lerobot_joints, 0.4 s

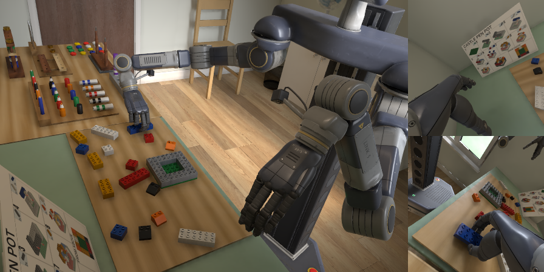R joints 81 70 -83 52 103 -98 -113, 371 -507 29, 0 0 -100, 11 99 0, 29, tips 15 25 124, 24 69 125, 6 68 126, -10 40 66, -21 39 60. L joints 20 66 -28 96 27 -116 22, 547 186 288, 0 0 -100, -100 0 0, 96, tips 15 12 123, 21 -106 124, 4 -106 125, -13 -107 122, -28 -104 102. Torso joints 513. Base. Camera 962 393 718, -61 -57 -55, -74 66 12
{"right_j1.pos": 81.4, "right_j2.pos": 69.7, "right_j3.pos": -83.0, "right_j4.pos": 52.1, "right_j5.pos": 103.5, "right_j6.pos": -97.9, "right_j7.pos": -112.9, "right_grip.pos": 30, "right_thumb_x.pos": 14.5, "right_thumb_y.pos": 24.7, "right_thumb_z.pos": 124.5, "right_index_x.pos": 23.8, "right_index_y.pos": 68.7, "right_index_z.pos": 125.5, "right_middle_x.pos": 6.5, "right_middle_y.pos": 68.5, "right_middle_z.pos": 125.7, "right_ring_x.pos": -9.6, "right_ring_y.pos": 40.5, "right_ring_z.pos": 66.1, "right_little_x.pos": -21.1, "right_little_y.pos": 39.0, "right_little_z.pos": 59.7, "left_j1.pos": 20.0, "left_j2.pos": 66.0, "left_j3.pos": -27.5, "left_j4.pos": 96.0, "left_j5.pos": 27.3, "left_j6.pos": -115.7, "left_j7.pos": 22.2, "left_grip.pos": 100, "left_thumb_x.pos": 15.0, "left_thumb_y.pos": 12.0, "left_thumb_z.pos": 123.1, "left_index_x.pos": 21.1, "left_index_y.pos": -105.7, "left_index_z.pos": 124.2, "left_middle_x.pos": 4.0, "left_middle_y.pos": -106.2, "left_middle_z.pos": 125.3, "left_ring_x.pos": -12.6, "left_ring_y.pos": -106.9, "left_ring_z.pos": 121.5, "left_little_x.pos": -28.2, "left_little_y.pos": -104.4, "left_little_z.pos": 102.2, "t1.pos": 513.2, "forward.pos": 0.0, "left.pos": 0.0, "turn_left.pos": 0.0}

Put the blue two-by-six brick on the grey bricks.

{"right_j1.pos": 84.8, "right_j2.pos": 71.2, "right_j3.pos": -82.6, "right_j4.pos": 61.7, "right_j5.pos": 105.2, "right_j6.pos": -97.2, "right_j7.pos": -104.5, "right_grip.pos": 11, "right_thumb_x.pos": 18.5, "right_thumb_y.pos": 57.4, "right_thumb_z.pos": 111.2, "right_index_x.pos": 21.7, "right_index_y.pos": 52.5, "right_index_z.pos": 120.4, "right_middle_x.pos": 5.6, "right_middle_y.pos": 51.9, "right_middle_z.pos": 118.3, "right_ring_x.pos": -9.6, "right_ring_y.pos": 40.5, "right_ring_z.pos": 63.1, "right_little_x.pos": -20.1, "right_little_y.pos": 38.9, "right_little_z.pos": 56.5, "left_j1.pos": 20.2, "left_j2.pos": 65.7, "left_j3.pos": -27.6, "left_j4.pos": 96.2, "left_j5.pos": 27.2, "left_j6.pos": -115.6, "left_j7.pos": 22.2, "left_grip.pos": 100, "left_thumb_x.pos": 15.0, "left_thumb_y.pos": 12.0, "left_thumb_z.pos": 123.1, "left_index_x.pos": 21.1, "left_index_y.pos": -105.7, "left_index_z.pos": 124.2, "left_middle_x.pos": 4.0, "left_middle_y.pos": -106.2, "left_middle_z.pos": 125.3, "left_ring_x.pos": -12.6, "left_ring_y.pos": -106.9, "left_ring_z.pos": 121.5, "left_little_x.pos": -28.2, "left_little_y.pos": -104.4, "left_little_z.pos": 102.2, "t1.pos": 514.6, "forward.pos": 0.0, "left.pos": 0.0, "turn_left.pos": 0.0}
